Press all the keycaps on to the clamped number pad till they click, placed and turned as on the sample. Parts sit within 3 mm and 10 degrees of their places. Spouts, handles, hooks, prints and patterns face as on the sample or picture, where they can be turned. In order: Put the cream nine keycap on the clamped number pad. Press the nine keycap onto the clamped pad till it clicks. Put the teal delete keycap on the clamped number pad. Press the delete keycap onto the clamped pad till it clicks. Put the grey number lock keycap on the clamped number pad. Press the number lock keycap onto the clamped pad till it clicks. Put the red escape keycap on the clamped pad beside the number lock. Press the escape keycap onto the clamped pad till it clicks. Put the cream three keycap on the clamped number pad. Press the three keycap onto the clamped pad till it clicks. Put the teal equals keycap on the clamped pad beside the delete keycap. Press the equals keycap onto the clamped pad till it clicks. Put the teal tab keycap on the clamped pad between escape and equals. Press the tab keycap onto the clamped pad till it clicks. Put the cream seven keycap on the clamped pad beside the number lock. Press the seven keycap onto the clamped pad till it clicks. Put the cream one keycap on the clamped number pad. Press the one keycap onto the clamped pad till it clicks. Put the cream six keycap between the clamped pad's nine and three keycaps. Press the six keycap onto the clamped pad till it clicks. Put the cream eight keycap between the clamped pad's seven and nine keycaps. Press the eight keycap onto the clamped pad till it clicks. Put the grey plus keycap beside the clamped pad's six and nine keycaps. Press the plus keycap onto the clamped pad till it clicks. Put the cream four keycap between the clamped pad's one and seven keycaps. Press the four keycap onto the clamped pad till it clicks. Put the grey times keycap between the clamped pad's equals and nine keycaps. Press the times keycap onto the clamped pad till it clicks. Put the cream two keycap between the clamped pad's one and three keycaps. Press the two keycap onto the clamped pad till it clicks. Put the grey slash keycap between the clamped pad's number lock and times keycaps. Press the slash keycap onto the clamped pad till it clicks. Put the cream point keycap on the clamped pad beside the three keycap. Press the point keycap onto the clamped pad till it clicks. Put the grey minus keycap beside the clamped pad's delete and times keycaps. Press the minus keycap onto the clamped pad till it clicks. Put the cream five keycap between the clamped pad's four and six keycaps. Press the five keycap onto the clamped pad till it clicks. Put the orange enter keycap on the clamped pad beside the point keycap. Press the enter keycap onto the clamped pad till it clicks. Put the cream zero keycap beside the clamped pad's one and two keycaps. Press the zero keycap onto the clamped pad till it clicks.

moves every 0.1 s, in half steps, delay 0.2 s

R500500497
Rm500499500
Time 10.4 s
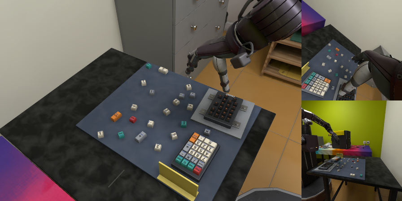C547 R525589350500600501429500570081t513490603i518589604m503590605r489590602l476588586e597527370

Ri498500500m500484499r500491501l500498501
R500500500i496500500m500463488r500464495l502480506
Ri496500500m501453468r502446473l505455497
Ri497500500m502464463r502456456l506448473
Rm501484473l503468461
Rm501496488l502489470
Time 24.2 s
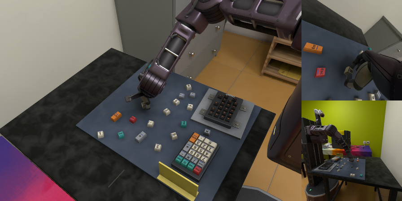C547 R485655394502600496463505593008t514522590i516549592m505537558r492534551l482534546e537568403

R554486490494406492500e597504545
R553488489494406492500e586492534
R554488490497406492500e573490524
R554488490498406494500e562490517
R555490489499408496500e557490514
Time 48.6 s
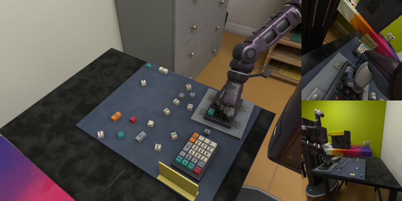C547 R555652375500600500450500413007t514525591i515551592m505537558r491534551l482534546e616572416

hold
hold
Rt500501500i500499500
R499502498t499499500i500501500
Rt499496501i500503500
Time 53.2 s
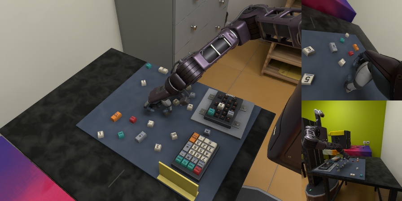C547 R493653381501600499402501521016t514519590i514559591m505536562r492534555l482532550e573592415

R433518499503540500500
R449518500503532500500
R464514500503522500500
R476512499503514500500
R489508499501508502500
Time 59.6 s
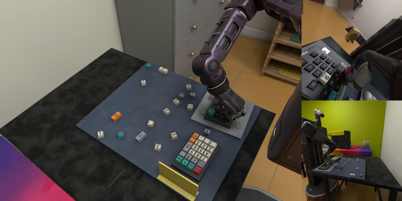C547 R553648370499600500585500448007t514523590i515551592m506536557r492535551l482534546e571570420

R502514499m500500501l501500501
R500508497
Rr500500501
hold
hold
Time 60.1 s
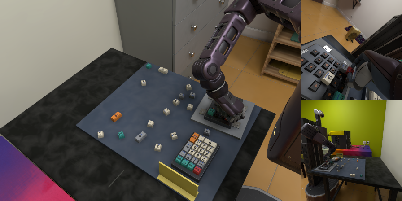C547 R554652371500600500584500446007t514523590i515551592m506536558r492535551l482534547e571573419

Rt499500500i500499499
R499500498t499500500i500499500r500500499
Rt500498500i500502500
Rt500495501i499505500
R499494498t500494500i499509499m500500501r500500501l500500501
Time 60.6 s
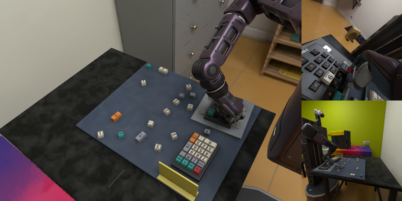C547 R553652371500600500584500446008t514523590i515551592m506536558r492535552l482534547e571573419

R499486498501500502500t500498500i499507500m500500502r500500502
R497482500502500506500m500500503r500499503
R491482502506500511500l500500501
R481488508510500515500m500500502l500500501
R472494512512500518500r500500501l500500501
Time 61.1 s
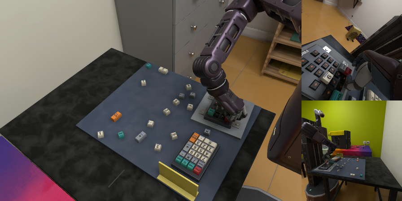C547 R553650371497600501584503446016t514519591i514559592m506536561r492534554l482534548e572572420

R476498509
R491500502504500505500
R499500498
Rl500499501
hold
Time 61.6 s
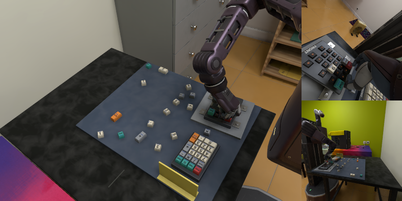C547 R548649373487599508583515447016t514519591i514559592m506536562r492534555l482534549e572570420

R497504500
R497510500
R497518500
R500522500
R500524500
R498532501
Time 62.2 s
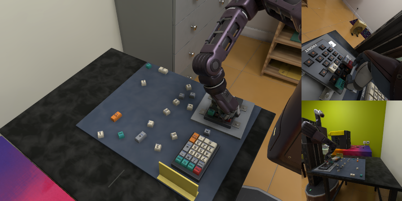C547 R548651373487599508583515447016t514519591i514559591m506536562r492534555l482533550e572571420

R497528502i499503504
R495524507i498505507
Ri498506508
Ri498508509
R493518508i497509510
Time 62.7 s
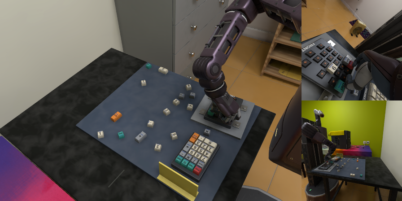C547 R549652372489599507584513447014t514519591i515555585m506536562r492534555l482533550e571572420

R493500508i497510511
R492480506500500503500i497511511e504482502
R488476502496504495500e494484499
R481478492492512486500e482490497
R464486483489524486500i501497497
R443494476488536489500i501494496
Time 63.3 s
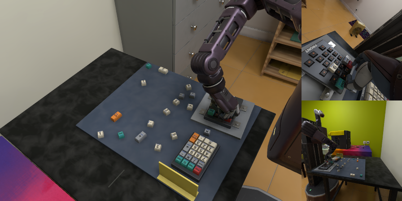C547 R547649374490599506583512446019t514519591i513565596m506536562r492534555l482533550e571570420

R423506467494550492500i501495496
R408512461498562497500
R397518454500570500500i500499499e458520482
R390520452501576502500e455518479
R390518452501574502500e457518478
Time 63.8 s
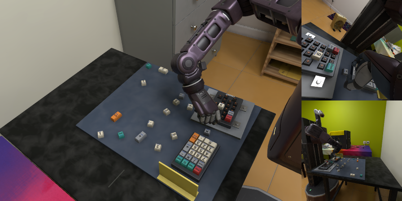C547 R531649367501600500558500418016t514519591i514560592m506536562r492534555l482533550e562573417

R400518454500570503500e457520475
R413520462500560503500e460514476
R425520467501552502500
R442520472501542502500
R455520479500532503500
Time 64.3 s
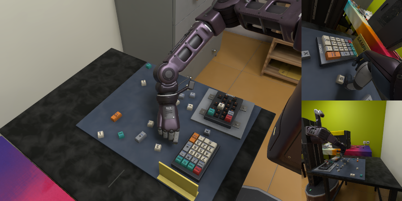C547 R505654355501600500499500400016t514519591i514560592m506536562r492534555l482533550e550578410

R470516485500520503500
R483512491501512502500
R491506495501506502500
R498502497
hold
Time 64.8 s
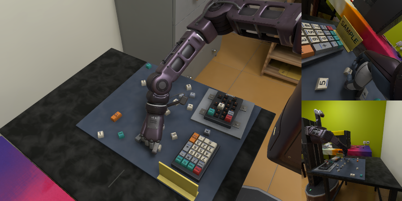C547 R494658351500600500474500404016t514519591i514560592m506536562r492534555l482533550e544580406

hold
hold
R500508497t501505500i501494500
R500516497i501496499
R500514497t500502499m500500499r500500499l501500499
Rt500507500i500495500m500500501r500500501l501500500
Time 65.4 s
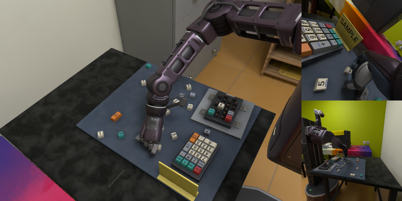C547 R494660350500600500473500404013t514522591i514557592m506536562r492534555l482533550e544581406

hold
Rt500502500r500500501
Rt500497499i500499499
Rt501498498i501497498m500500498r500500498l500500499
Rm500500497l500500498
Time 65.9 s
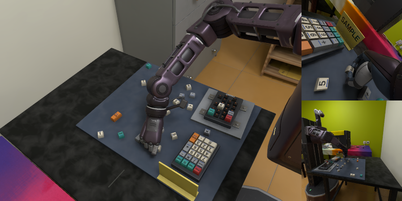C547 R494661350500600500473500404006t514526591i515553592m506536563r492534556l483533550e544582405

Rt500502499i500497499r500500497
Rm500500497l500500498
Rr500500498
R502498499l500501499
R507490502m500501499r500501498l500501499
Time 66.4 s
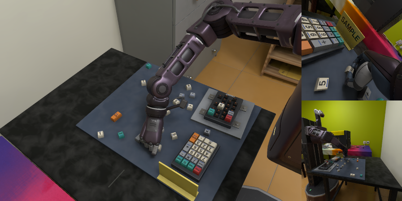C547 R494661350500600500473500404007t515525590i515552591m506536559r492534553l482533548e544582405

R513480507
R528472519500504500500
R546470529500506500500e540460534
R566468545500508500500
R581470553500510497500
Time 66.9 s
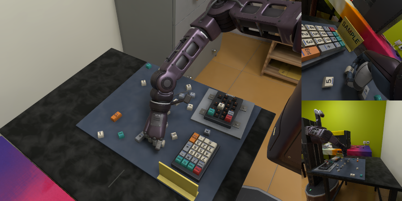C547 R498657353500600500471500404007t515525590i515552592m506537558r492535551l482534546e547579408

R594472563500512497500
R600472568500512500500
R603472569500512500500
R602474570502512499500
R599482567500512497500
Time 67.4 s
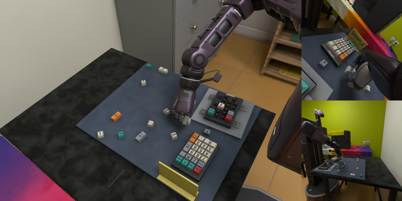C547 R521649370499600500462500408007t515525590i515552592m506537558r492535551l482534546e572570420

R592490565500512497500
R582496558500510497500
R571500548500508500500
R558504541500508500500
R545508531502506499500
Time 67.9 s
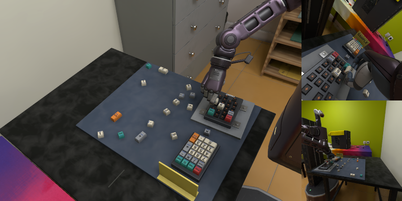C547 R545645386500600500452500412007t515525590i515552592m506537558r492535551l482534546e607568419

R529512520
R517512512500502497500
R507508505
R501502502
hold
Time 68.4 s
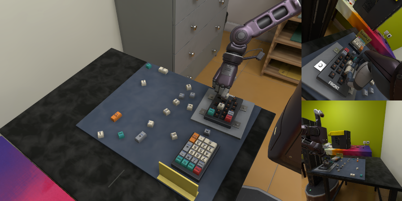C547 R554648393500600500448500414007t515525590i515552592m506537558r492535551l482534546e619569415

hold
hold
hold
R497500500
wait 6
R500510500
R500520500500502500500t500501500
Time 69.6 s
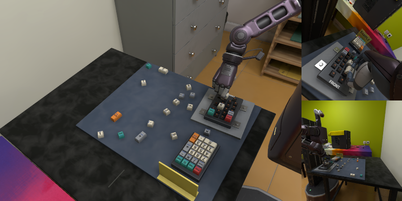C547 R554648393501600500448501414007t515525590i515552592m506537558r492535551l482534546e619569415

R500522500r500500501
R500516500
hold
Ri500498499m500500501l500500501
hold
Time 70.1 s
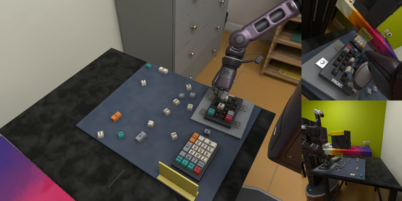C547 R554652393500600500448500415007t515525591i515552591m506537558r492535551l482534546e617570416

hold
R499500498t500501500i500499500
R499502498t500499500i500499500m500500499l500500499
Rt500498500i500502500
Rt500495500i500505500
R500492497t499494501i499508500m500500501r500500501l500500501
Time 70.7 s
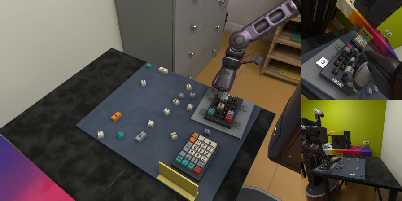C547 R554653393500600500448500415008t514524591i515551592m506537558r492535552l482534547e617570416

R500484497t500497500i499507500m500500503r500500502
R500480500506500498500m500500504
R502482506512500493500r500499502l501499502
R507486518517500489500r500499502l501499502
R513494526517500489500
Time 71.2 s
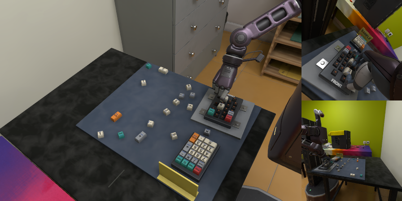C547 R555650394502600503448503415017t514519591i514560591m506537561r492535554l482534548e619569415

R509498518512500493500m500500501l500500501
hold
hold
hold
R501506502
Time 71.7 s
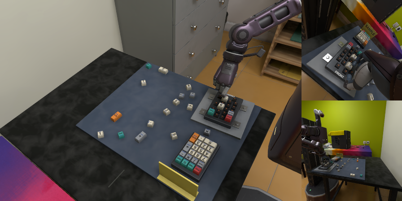C547 R557648398508599513448515416017t514519591i514560591m506537562r492534555l482533550e620568415

R504512502
R503516500
R500520500
R499524498
R500530500
R502528503i499502504
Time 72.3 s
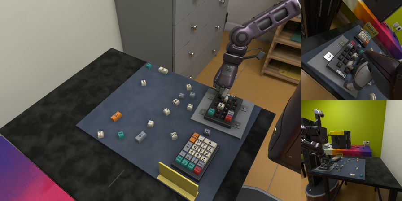C547 R557651398507599512448515416016t514519591i514559590m506537562r492534555l482533550e619569415

Ri498504507
Ri498506508
Ri498507509
R508518507i498508510
R506498508i497509511
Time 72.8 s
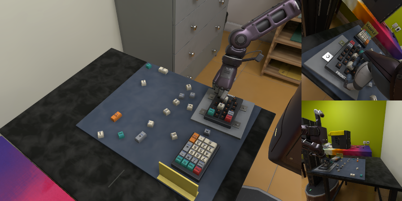C547 R556652397506599511448513416014t514519591i515555585m506537562r492534555l482533550e618569416

R505480506503500498500i497510511
R496476508495504504500
R486478511486512508500i499506503
R475484520485526510500i501498497
R465490530489538509500i501495495
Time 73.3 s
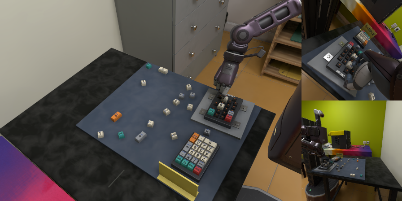C547 R557649399506599510447511416019t514519591i513564597m506537562r492534555l482533550e621569415

R448498544495554507500i501495495
R433506554498566504500
R419510562500576500500
R410510569500580500500
R406510572501578502500
